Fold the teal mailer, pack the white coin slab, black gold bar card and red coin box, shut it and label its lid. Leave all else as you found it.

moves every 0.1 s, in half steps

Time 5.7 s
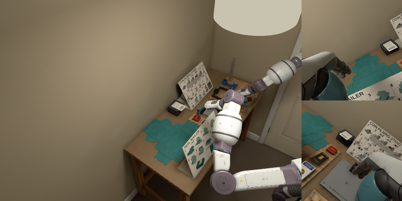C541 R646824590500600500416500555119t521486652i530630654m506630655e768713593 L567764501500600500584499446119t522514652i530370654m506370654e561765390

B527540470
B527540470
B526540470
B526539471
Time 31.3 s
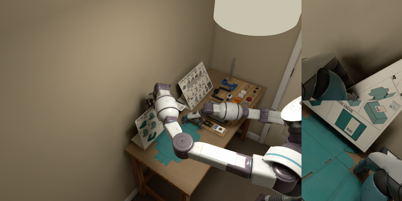C541 R553868580498600501412498547119t521476646i530634652m506635652e691823553 L475794563506600496582493443000t521454653i529437655m506435654e518750437

Rt500503502i500494503m500494503
Rt500505503
Rt500508505
Rt500506503
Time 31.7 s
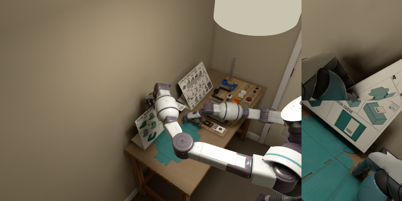C541 R553868580498600502412497547119t521480649i530628654m506633654e691823553 L475794563506600496582493443000t521454653i529437655m506435654e518750437

Rt500506502m500498500
Rt500506502i500498501m500495501
Rt500509502i500496501m500494501
Rt500505501i500495501m500495501
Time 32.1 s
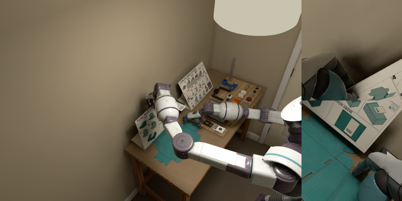C541 R553868580498600502412498547119t521487652i530626655m506630654e691823554 L475794563506600496582493443000t521454653i529437655m506435654e518750437

hold
Rt500508503i500491501m500492500
Rt500507503
Rt500506502i500493500
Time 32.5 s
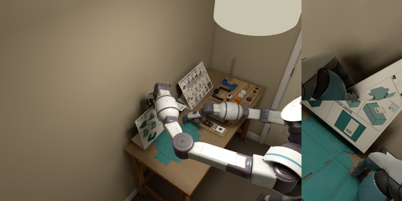C541 R553868580498600501412498547113t521488652i530621655m506623654e691823554 L475794562506600496582493443000t521454653i529437655m506435654e518750437

Rt500504501i500497500m500499500
Rt500503501
Rt500502501i500499500
hold
Rm500501500
Rt501500500i500503500m500504500
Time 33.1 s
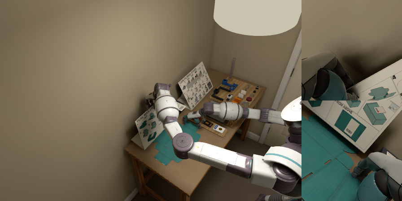C541 R553868580498600501412498547113t521488652i530620654m506622654e691823554 L475794562506600496582493443000t521454653i529437655m506435654e518750437

Rt500495498i500510498m500510498
Rt500492496i500514496m500513497 Li499520491m500509495
Rt500491496i500514495m500510497
Rt500493496i500510496
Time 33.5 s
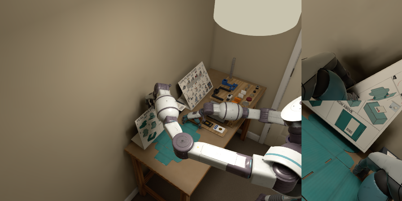C541 R553869580498600501412498547119t521482649i530633651m506634652e691823553 L475794563506600496582493443000t522454653i532438655m506435654e518750437

Ri500503499
Rt500499499
Rt500501501
Rt500502501
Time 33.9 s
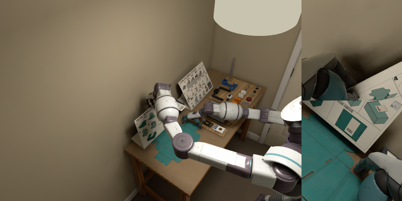C541 R553868580498600501412498547119t521478647i530636650m506636651e691823553 L475793563506600496582493443000t522454653i533438655m506435654e518750437

Ri500499500
hold
Lt505466485i495519491m501510495
hold
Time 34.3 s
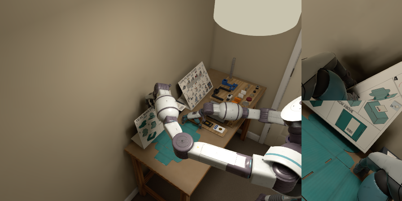C541 R553869580498600501412498547119t521480648i530635650m506636651e691823553 L475794563506600496582493443000t522454653i533438655m506435654e518750437

R499498499503500500500t500503502i500498502m500497502
R496494498504500499500t500504503i500497502m500496503
R496494498506500497500t500504503i500496503m500496503
Rt501504501m500498500
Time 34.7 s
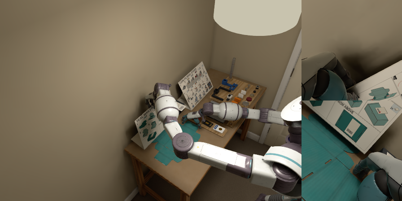C541 R552868580499600504412498547119t521483651i530633652m506633654e690823554 L475794563506600496582493443000t522454653i531438655m506435654e518750437

Rt500502501i500498501m500499500
R501504501
R501506501
hold
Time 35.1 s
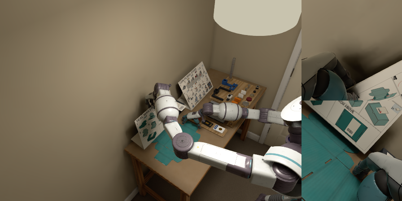C541 R552868580500600504412498547119t521485651i529631653m506632654e690823553 L475794563506600496582493443000t522454653i531438655m506435654e518750437

hold
hold
R503502494t501501500
R506502489500498500500
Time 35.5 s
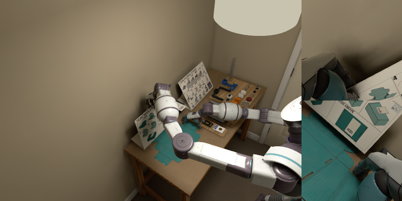C541 R553868580500600504412498547119t521485651i529631653m506632654e690823553 L475794563506600496582493443000t522454653i531438655m506435654e518750437

R511502482
R514502477
R518502470500498500500t501499500
R522504464
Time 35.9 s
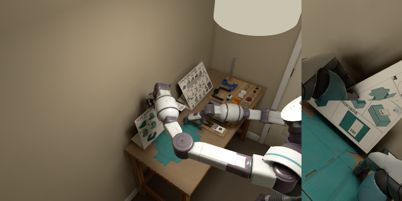C541 R555868576500600504411498546119t521486651i529632653m506632654e693824553 L475794563506600496582493443000t522454653i531438655m506435654e518750437

R523502460500498500500t501499500i501499501
R522502461500498500500e526504498
R516504472i501498501
R508504488
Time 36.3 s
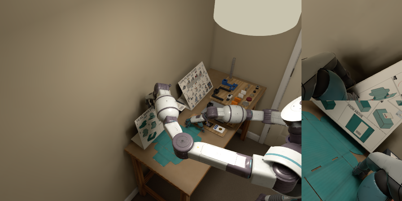C541 R559868569499600505411497545119t521485651i530630653m506632654e697825552 L475794563506600496582493443000t522454653i531438655m506435654e518750437

Rm500499501
hold
hold
R500496497m500498500
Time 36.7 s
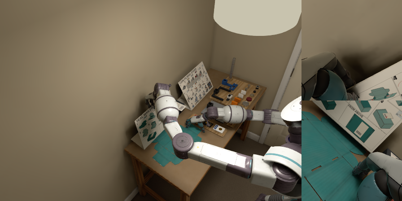C541 R559868569499600505411497545119t522485651i530630653m506632654e697825552 L475794563506600496582493443000t522454653i531438655m506435654e518750437

R497490500499502499500 Lt506466484i497520490
R487490512499512499500i500501500
R476494521499522496500m500501500
R479504516499520496500m500501500
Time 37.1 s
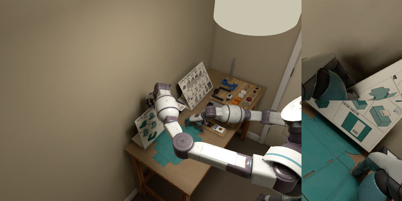C541 R556867571502600504415500553119t522485651i530629654m506631654e693825552 L475793563506600496582493443000t522453653i532437655m506435654e518750437

R488510508t499500500
R499514501
R501512501
hold
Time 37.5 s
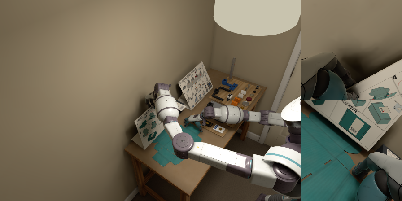C541 R555868572502600504416499555119t522484651i530629654m506631654e691826551 L475793562506600496582493443000t522453653i532437655m506435654e518750437

hold
hold
Rt500501500
hold
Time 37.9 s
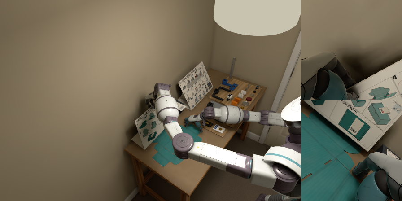C541 R555868572502600504416499555119t522484651i530629654m506631654e691826551 L475794562506600496582493443000t522453653i532437655m506435654e518750437

R504510499
R506510495500500500500t500502501
R509510489500498500500
R512508486t500502501
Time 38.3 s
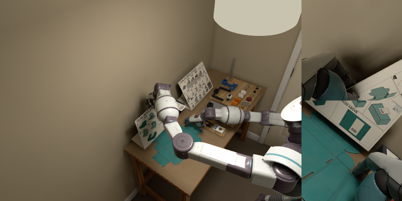C541 R556868570501600505416498554119t521485652i530629654m505634653e692827550 L475794563506600496582493443000t522453653i532437655m506435654e518750437

R517508480499496499500
R520508471
R523508466500496500500m501497501
R525508462500494500500i500501499
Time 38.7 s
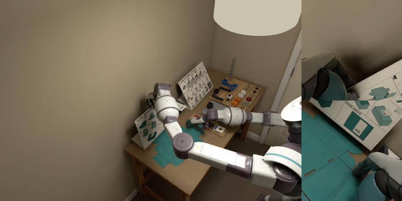C541 R560868565501600505415498553119t521486652i530630653m506632654e696828550 L475794563506600496582493443000t522453653i532437655m506435654e518750437

R526508463499494499500m501497501
R524508464499494499500e525500501 Lt507466484i497521490m500511494
R520508474t501499500m500497501
hold
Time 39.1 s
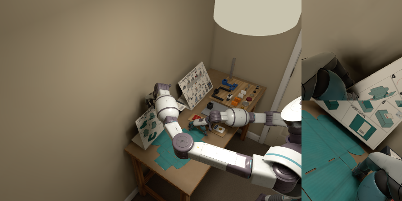C541 R563868560500600506414498550119t521485652i529629654m506631654e700828550 L475794563506600496582493443000t522453653i530437655m505435654e518750437

Rt501500500i501503498m500498500
Ri501504498m500498500
Rt501500500i501504498
R503508494i501505497
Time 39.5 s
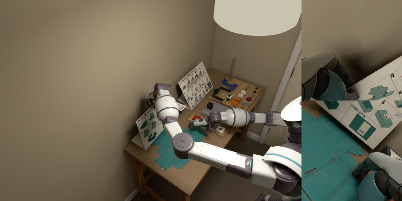C541 R564868560500600505414498550119t521485651i529629654m506631654e701828550 L475794563506600496582493443000t522453653i529437655m505436654e518750437

R508508490i502506497
R512508484i502507496m500499500
R520508474499498499500t501500499i502508496
R527508465i501508495
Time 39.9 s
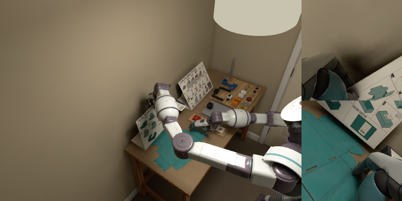C541 R566868556500600505413498550119t521485651i531633652m506632654e702829549 L475794563506600496582493443000t522453653i529437655m505436654e518750437

R535508455499498499500t502499499i501508495
R539508451499498499500i500504497
R539506448499496499500t496496499i499497501
R539506448t499504501i499483507m500492501
